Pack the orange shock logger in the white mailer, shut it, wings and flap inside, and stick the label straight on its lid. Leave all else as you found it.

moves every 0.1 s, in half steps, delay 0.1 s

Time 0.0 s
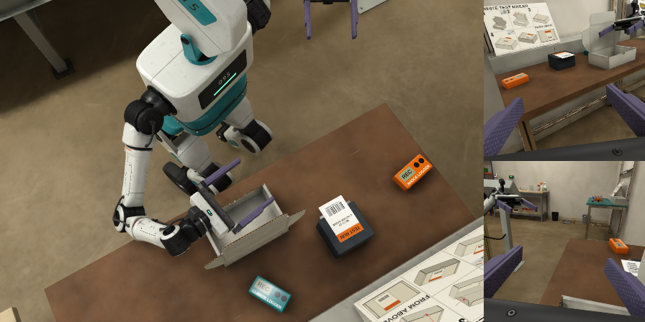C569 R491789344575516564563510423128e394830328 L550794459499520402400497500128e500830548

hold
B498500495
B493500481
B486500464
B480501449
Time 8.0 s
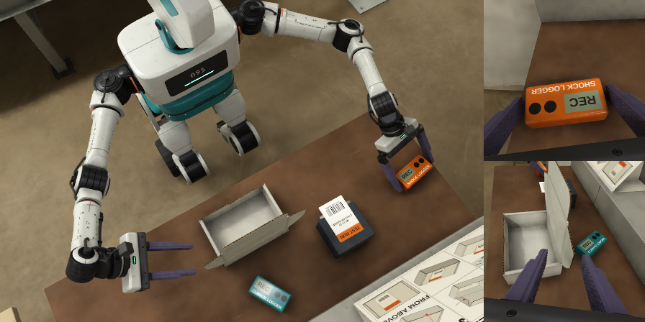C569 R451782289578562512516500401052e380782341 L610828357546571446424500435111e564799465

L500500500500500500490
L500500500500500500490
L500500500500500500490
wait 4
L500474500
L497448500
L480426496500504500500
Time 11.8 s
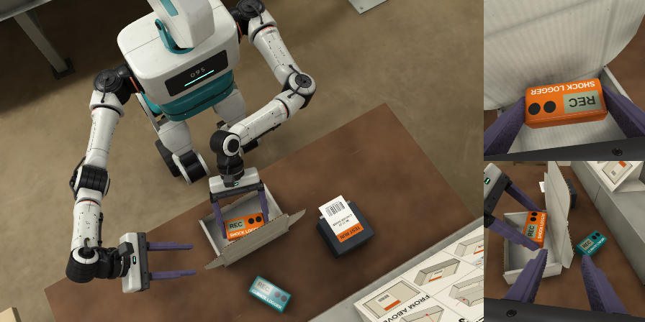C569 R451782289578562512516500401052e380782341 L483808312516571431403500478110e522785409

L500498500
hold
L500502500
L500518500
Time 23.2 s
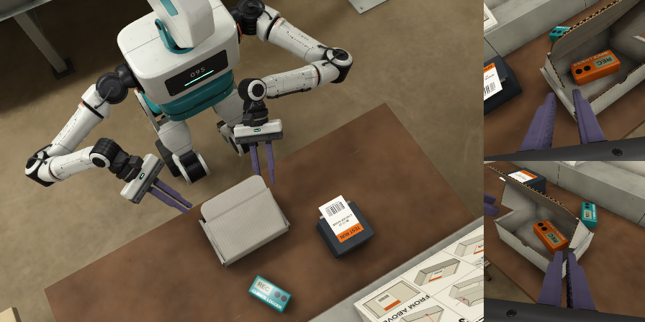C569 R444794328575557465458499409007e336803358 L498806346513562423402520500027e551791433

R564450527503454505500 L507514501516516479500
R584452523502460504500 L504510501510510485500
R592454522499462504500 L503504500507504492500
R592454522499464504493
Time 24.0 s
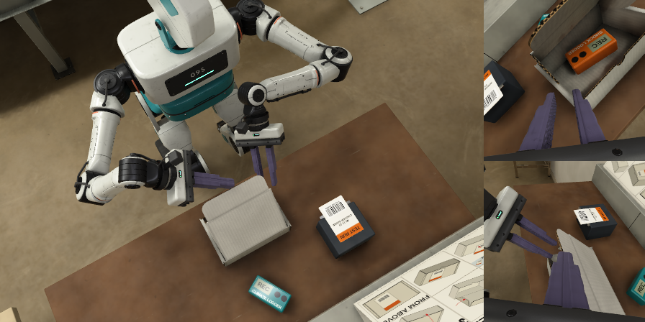C569 R480774338576563514518500402000e384790340 L499809346515567428406531510027e550788432

R565464514500474503500
R545474510499482502500
R523488504
hold
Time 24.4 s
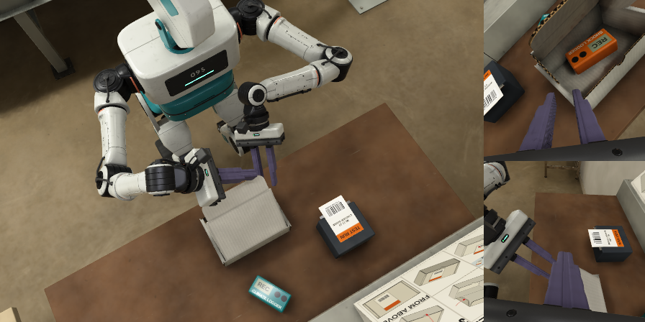C569 R491768340572565525533500406000e397782342 L499809346515567427406531510027e550788432

hold
hold
hold
R500498500
R504510498 L505504494
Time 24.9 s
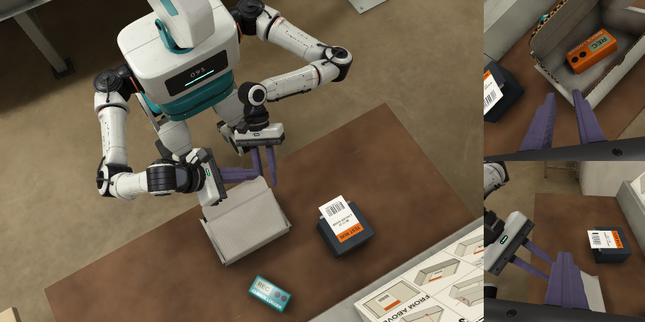C569 R491768340572564525532500405000e397782342 L499809346514567427406531510027e550788432

R510532498 L519510485498502499500
R509548502 L523516480
R501548514498500499500 L515520486
R493542520493500496500 L505516494
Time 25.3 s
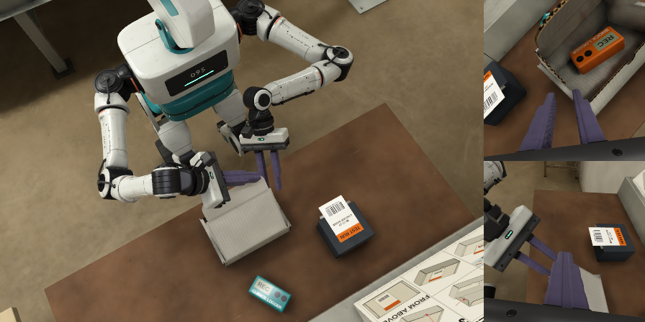C569 R492776341573564524532499405000e395789341 L503811343514566427406532511027e551790433

R486536522485500493500
R486534522478500489500
R487536521475500486500 L504512498
R490536518471500485500
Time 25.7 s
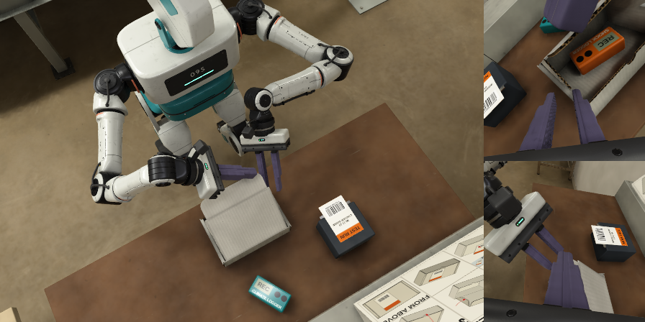C569 R489783347578560514531482407000e386798341 L503811343514566426406531511027e552791434

R492534512471500485500
R495530509474498488500
R496526505481498491500
R499532502488500495500e485532508
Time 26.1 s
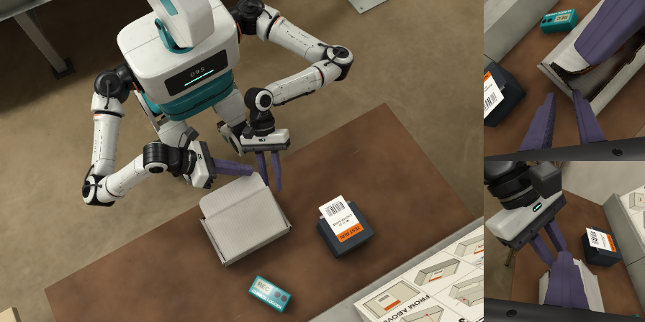C569 R488788350585553503528461412000e377806342 L503811343513566426406531511027e552791434

R500546497e486534509
R504552490502500504500 L504512498503494505500
R509548484508500507500 L507514501500482516500
R510540479512500508500 L509516502497476524500
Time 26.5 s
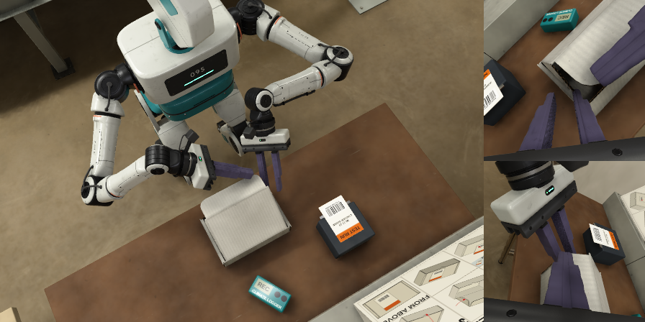C569 R488797349585553503528460412000e375812344 L503812343514566426404526505027e552792434

R511532478516500512500 L509516502496474529500
R513526476518500513500 L507516504496472529500
R513520476515500510500 L507516504498472527500
R511514478512502508500 L505518507499472526500
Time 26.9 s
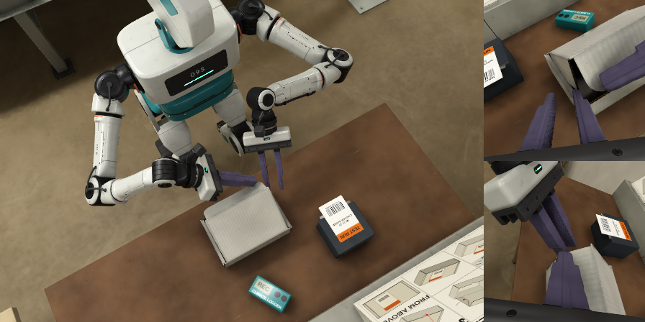C569 R490802345581558510531473409000e378812343 L504812344513566426401504486027e552796434

R510512479509502505500 L503518508497472524500
R507514485505502504500 L501518508497472524500
R505520491503502503500 L501518508499472523500
R502526494 L502514507501478517500
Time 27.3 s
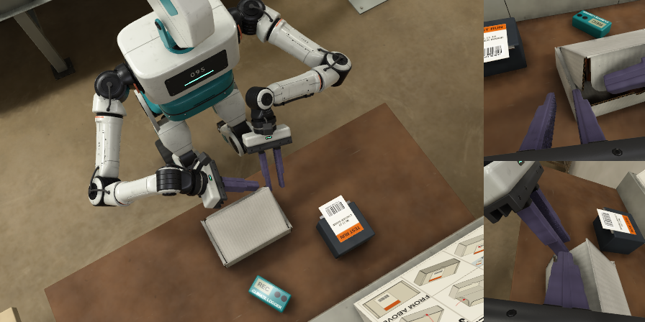C569 R491804343579559512531478408000e380812343 L505814345516565426407485466027e551800434

R501532496 L499514504503488508500
R500536500 L500512503
R499536502
R499530502
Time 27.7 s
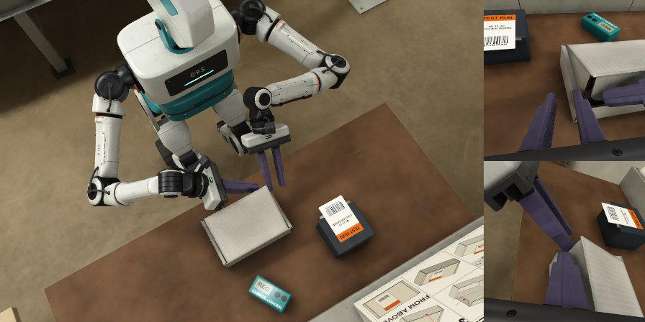C569 R490811344580559512531478408000e377815345 L505814345518566427410481461027e550800433

hold
R501506496
hold
hold
R496496505
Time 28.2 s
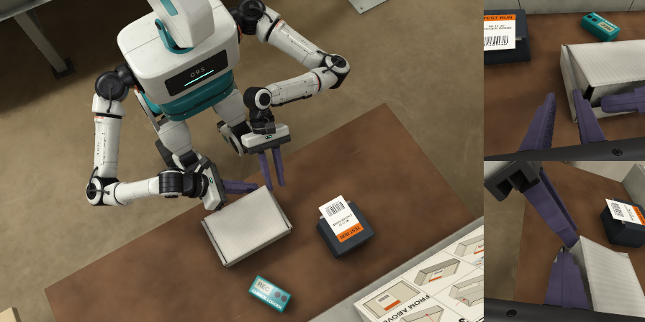C569 R490812345579559513531478408000e377816345 L505814345518566427410481461027e550800433

R490486515503500503500
R491456511510500506500
R498432499518500510500 L500506500
R501434472519500511500 L503486497504502498500
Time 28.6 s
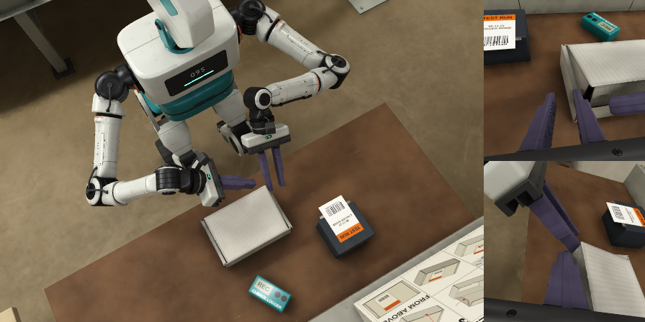C569 R489804346577562517532486406000e380811343 L505814345518566427410482461027e550800433

R500452445519500511500 L507464495503508497503
R500478423515500507500 L512462505501522490500
R502502422509500505500 L517478517500536484505
R494524449506500502500 L522488527500548479500
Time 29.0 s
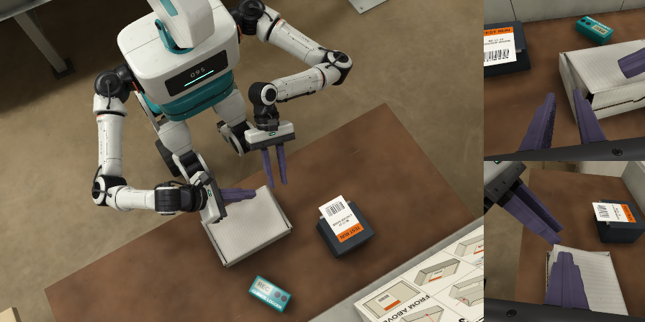C569 R489798332573564524533499405000e387802341 L507808347511566426404489476032e554797437

R485540481 L525490532498556475503
R482546500 L525492535500560473500
R485544508 L525492535500560473503
R488546511 L528494529498558472500
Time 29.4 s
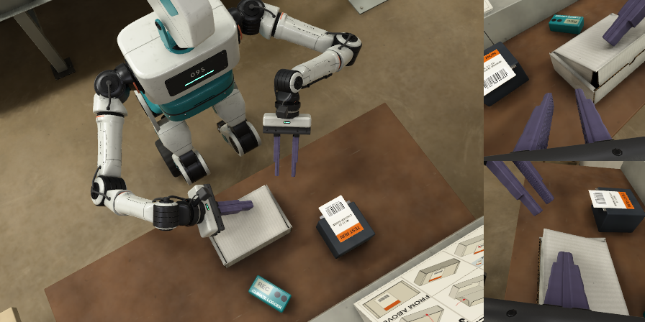C569 R486806330573564525532500405000e383807342 L513806354491565425402508518038e562797455

R494542510 L534498519495554466500
R496536510500500503500 L544504498490544457500
R496532510 L552510479484532449500
R498520506 L557516465478526446500
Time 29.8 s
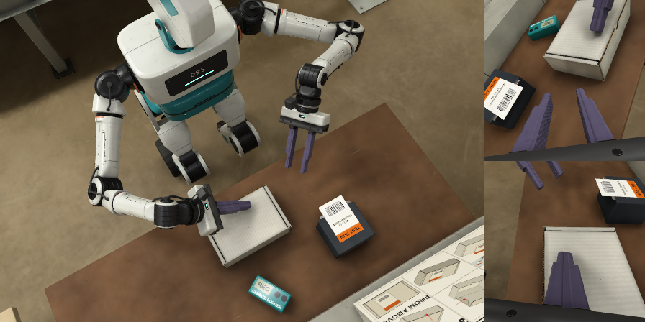C569 R485814333573564525532500405000e379812344 L522806354487564424421539547038e564798463

R499512502 L560516459475524446500
L561518458475522444500
L558516458475522446500
L551512462478520452500
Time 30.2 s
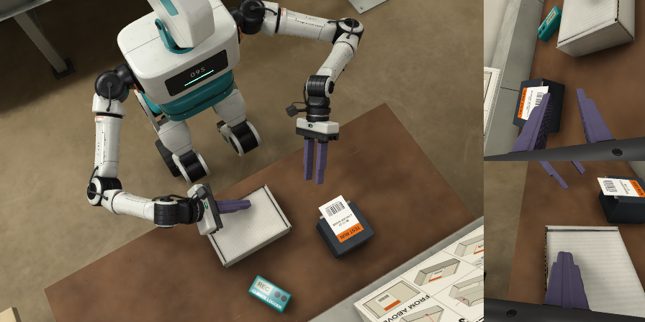C569 R484814333573564525532500405000e379812344 L534809345496552415453574548038e564802467

L543510469480516459500e501506517
L530508478485512471500
L520504486490508481500
hold
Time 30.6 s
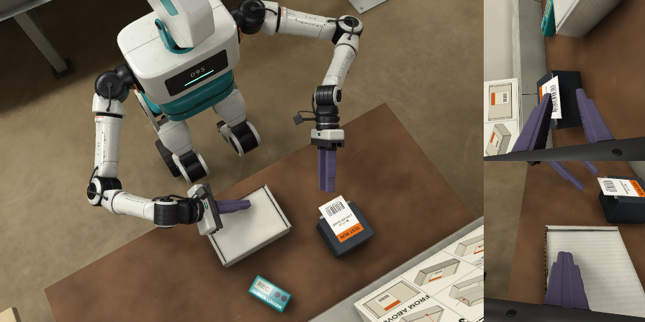C569 R484814333573564525532500405000e379812344 L542811340499543410477588542038e564803470

L504502495500500497500
hold
hold
R495490493 L501500493
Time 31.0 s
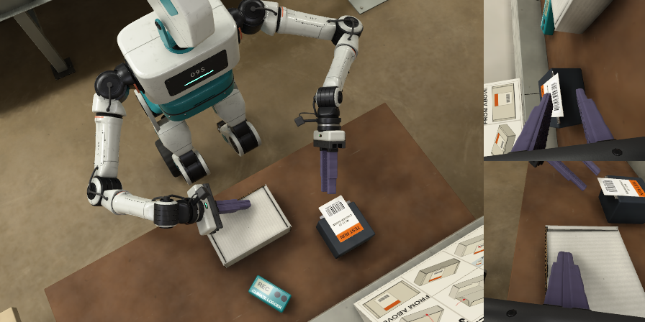C569 R484814333573564525532500405000e379812344 L542811340499542409478588542038e564803470

R487468481500502503500 L501498487
R475452459499508502500 L502498483
R458454439499516502500 L502496483
R448464426500522503500 L501498480
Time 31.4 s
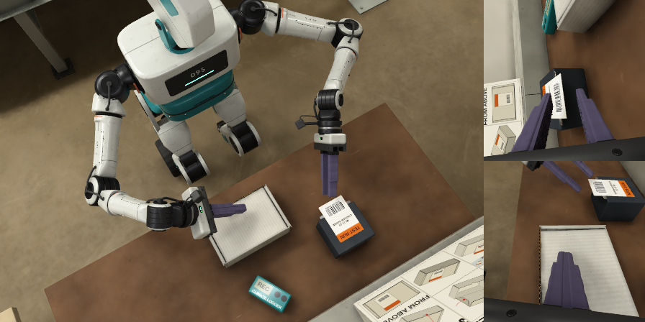C569 R479806325573565520526500404000e377806342 L542811337499543410478588542038e564803467

R443472419499526504500 L501498480
R443478419499526504500 L502498483
R446480421499524504500 L502498483
R457484436499520504500 L502500483
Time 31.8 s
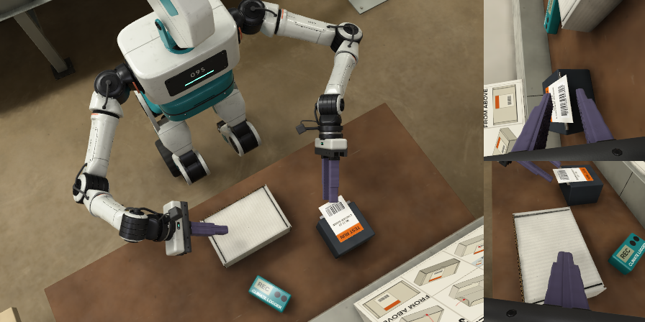C569 R465800306574567505506500400000e371801342 L543810332499543410478588542038e563803463

R469488457500514503500e496490499 L502500486
R483496477499508502500
hold
L500498500
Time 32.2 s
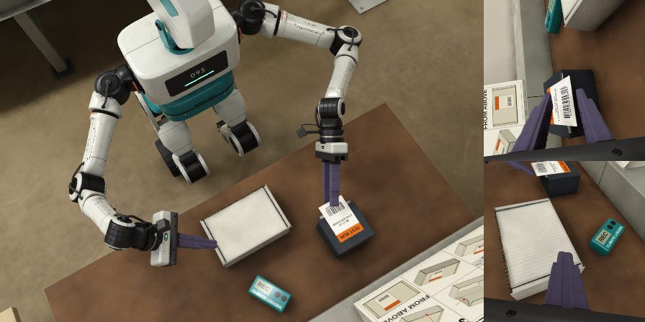C569 R462799301573568501501500400000e371800342 L543810331499543410478588542038e563804461

L500498500498498499462
R500500500 L500500500
L500502500500500500500
hold
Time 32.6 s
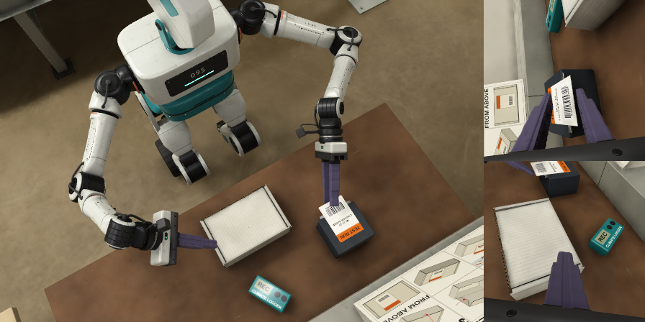C569 R462799301573568501501500400000e371800342 L543810331500542409478588541017e563804461

L500500500
hold
hold
hold
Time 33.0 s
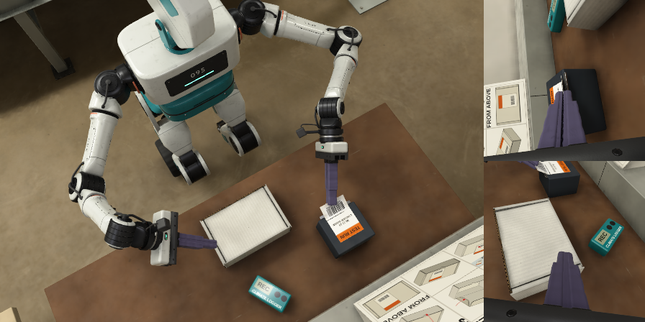C569 R462799301573568501501500400000e371800342 L543809330500541409478589540000e563804461

L500490500
L501470496
L505452491
L506448487
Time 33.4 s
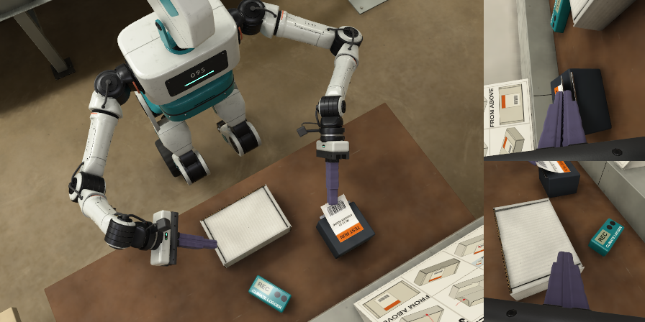C569 R462799301573568501501500400000e371800342 L544804329500542409478588541000e563801459

L506440487
L498436487
L466452494
L426474499
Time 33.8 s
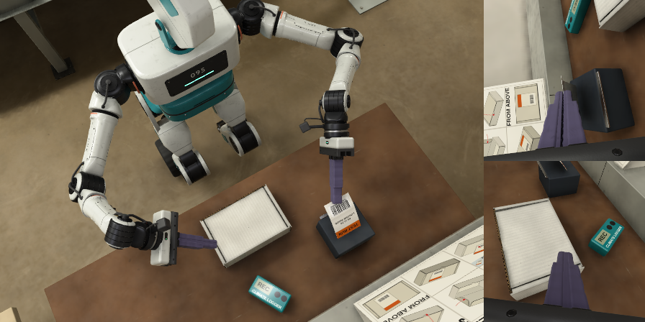C569 R462799301573568501501500400000e371799342 L541791327499542409478588541000e561796453

L405492502
L400502505e488492468
L400506505
L400504505
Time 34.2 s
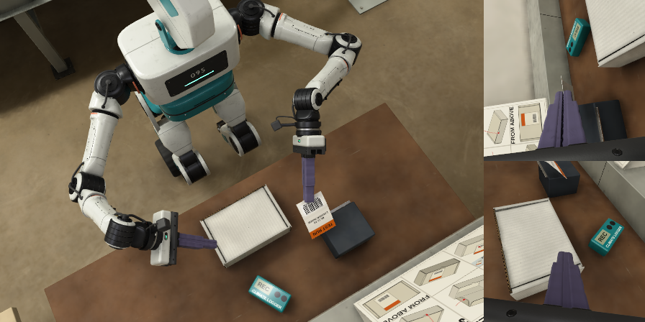C569 R462799301573568501501500400000e371800342 L520791328500542409478588541000e559794446

L398504504
L397504503
L399506494
L401506486
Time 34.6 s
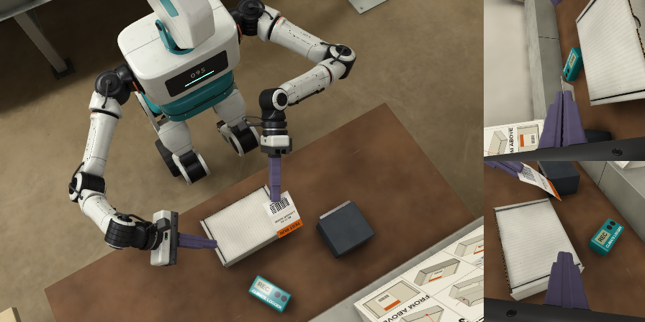C569 R462799301573568501501500400000e371800342 L498792328500542409478588541000e551793433

L406510471
L414510462
L431510466
L452506476
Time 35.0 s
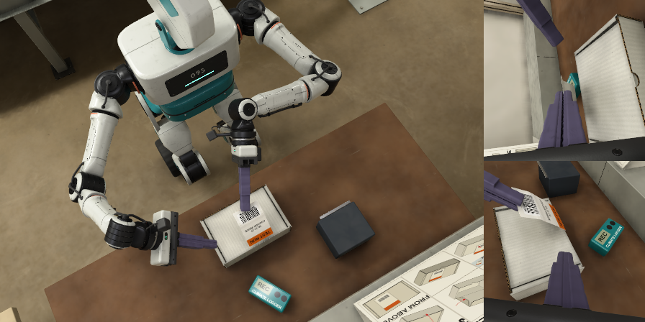C569 R462799301573568501501500400000e371800342 L480794321500542409478588541000e539792420

L476504487
hold
hold
hold
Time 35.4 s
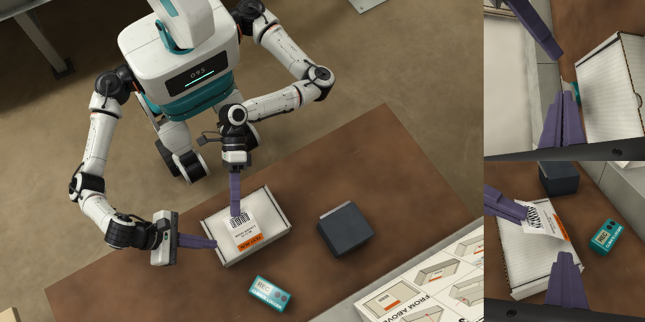C569 R462799301573568501501500400000e371800342 L476794320500542409478588541000e537792418

L496512505
R504500501 L492524512500498500500
R524504505 L491528516
R548508512 L491528516
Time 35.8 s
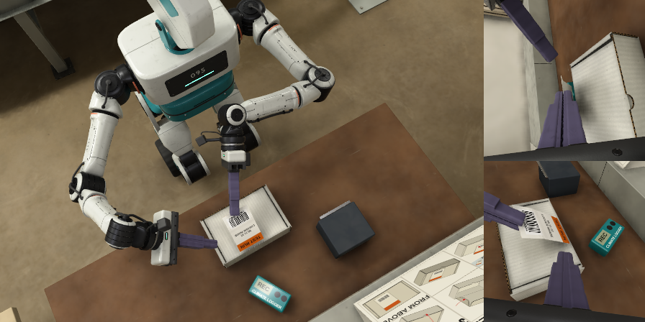C569 R464799302573568501501500400000e372800342 L475798322501542409477588541000e537794418

R574514519 L491530516
R587518522 L493530515
R582524521 L491532513
R565530517 L494532510
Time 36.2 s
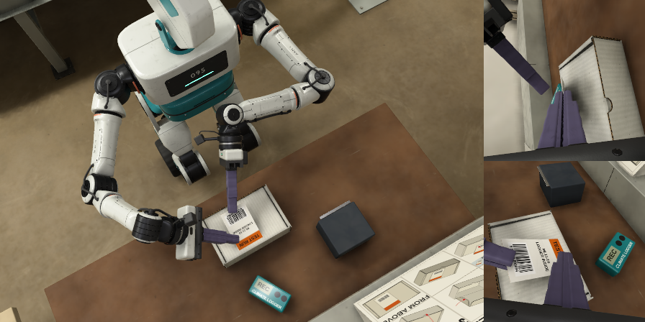C569 R481803306573568501502500400000e382801341 L473805325501542409477588541000e537798419

R536540510 L494532510
R510544504 L496528507500500500510
R500538500 L496512505500500500509
R500532500 L499500502
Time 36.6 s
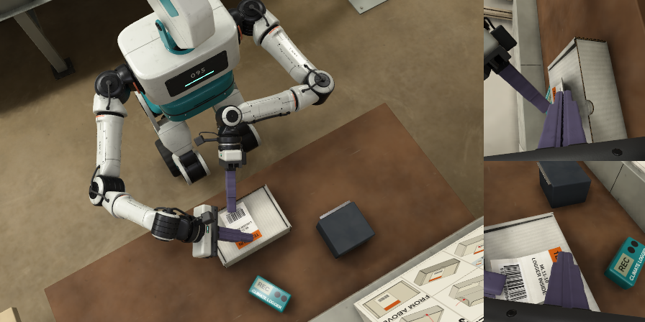C569 R486812308573568501501500400000e383805342 L473810327501542409477588541000e538801419

R500518500
hold
R498510499
hold
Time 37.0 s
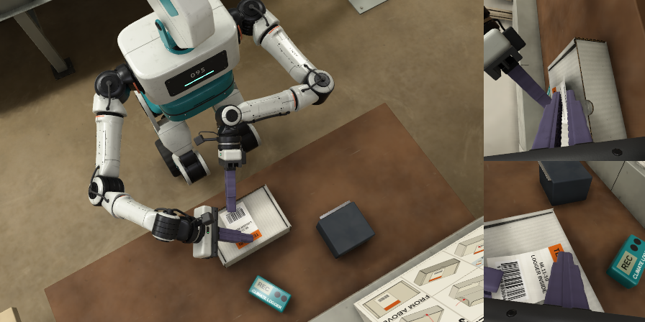C569 R486813308574567501501499400000e382806342 L472810327501542409477588541009e538800419

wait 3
L499498502
L496494517
L491492535500500503500
L491498537505498510500
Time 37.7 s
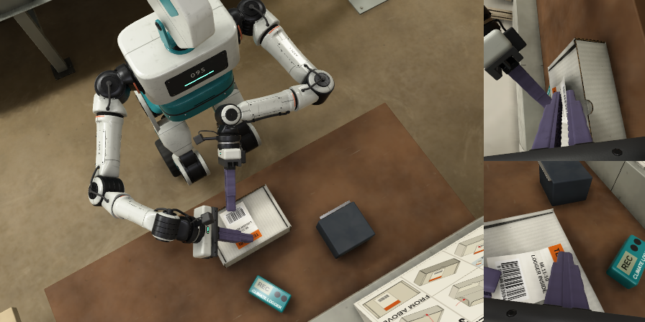C569 R486813308574567501501499400000e382806342 L472809330500542409477588541009e538800420

L492508530510496519500
L492518525515494529500
L493524520516492533500
L494528513515492529500
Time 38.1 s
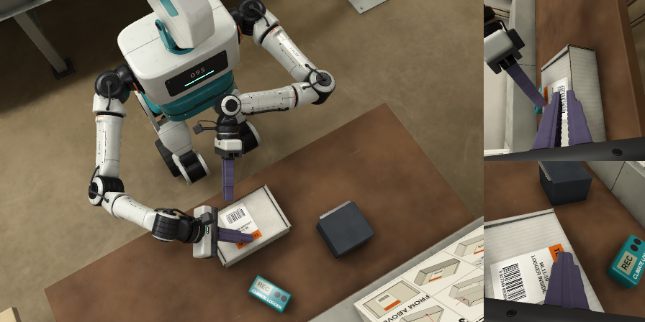C569 R486813308574567501501499400000e382807342 L470811336496549413462580546009e538804421

R497510500 L498530506513494522500
R491510513 L501534498508498512500
R484512528 L504536493502500504500
R480512535 L502524494
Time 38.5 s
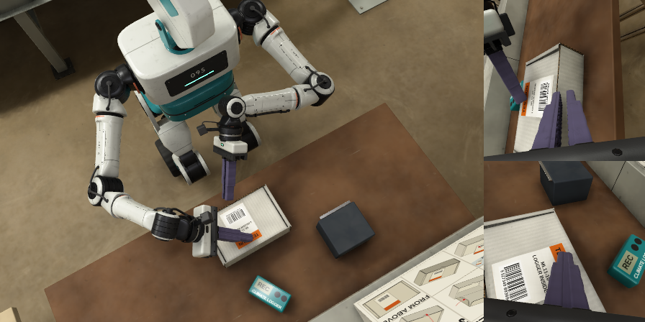C569 R485813310574567501501499400000e379808342 L469818337492555417450570551009e539809423

R477512536
R478510537
R477512538 L501502498
R477512538
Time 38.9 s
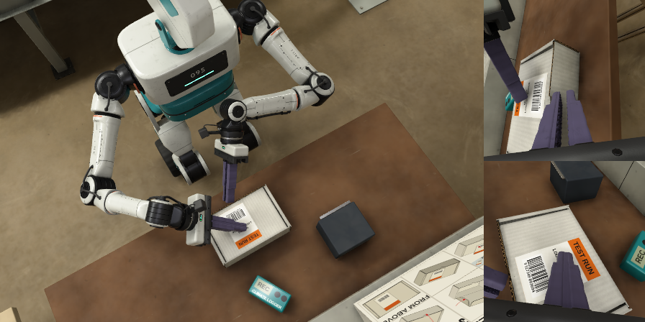C569 R480813318574567500501499400000e373810343 L470819337492554416450570550009e539810423

R478510537
R480510535
R482508532
R489494519
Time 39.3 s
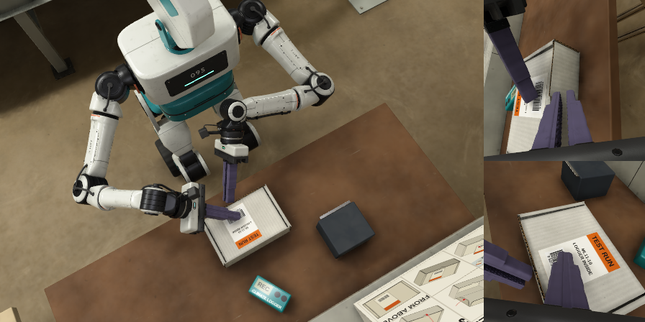C569 R476813326574567500501499400000e367811345 L470820337492554416450570550009e539810423

R498480499
R515478473502498501500
R528490450
R535498435
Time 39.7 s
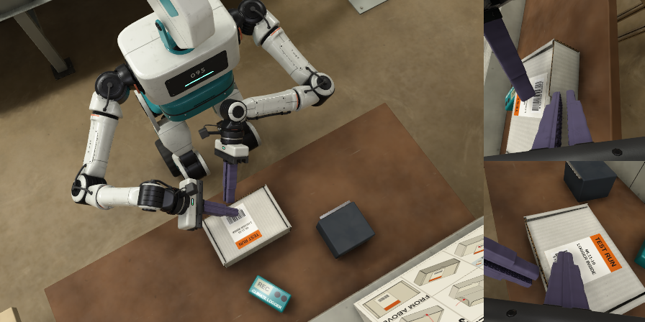C569 R477810323573568502502500400000e372808343 L470820337492554416450570550009e539810423

R538498432
R534502440
R525508453
R514516472
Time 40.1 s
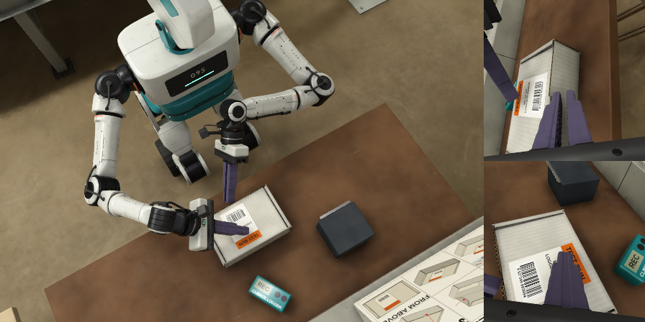C569 R485811310573568502503501400000e382805341 L470820337492554416450570550009e539810423

R506522490
R500516497
R498510499
hold
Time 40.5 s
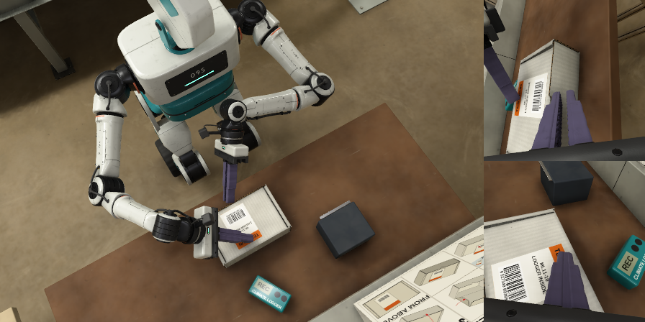C569 R486813308574568501502500400000e382806342 L470819337492554416450570550009e539810423

hold
R493492499 L498484511
R484474500500502503518 L502468525502498501512
R463456503500504500500 L525458538503498505500
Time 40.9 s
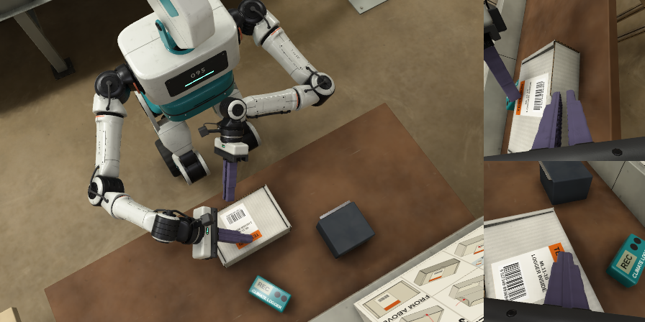C569 R484809308573568501501500400000e382804341 L470815340492555417449569551009e539808423

R442452505500504500540 L555456543506498511524
R427460505500506500540 L570458545507498514500
R420468507501508498540e438502510 L573458545507496514540
R417474507501508498540e439504513 L572458542507496514500
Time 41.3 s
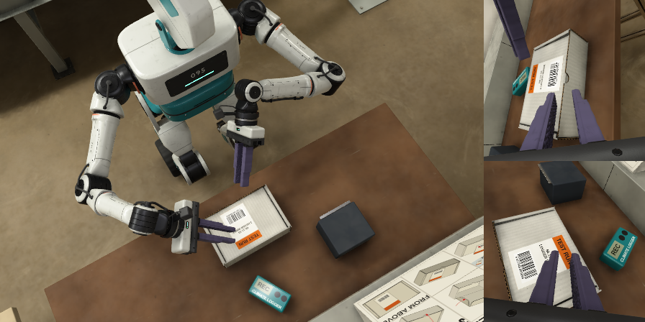C569 R470802309573568497496500400039e370803342 L483807349488557419442563552047e550805434

R417474507500508500540 L571456538508496515531
R417474507500508500535 L569456531510496519500
R418472508501508498538 L564452524513494522540
R420474507500508500500 L558450519513494525533
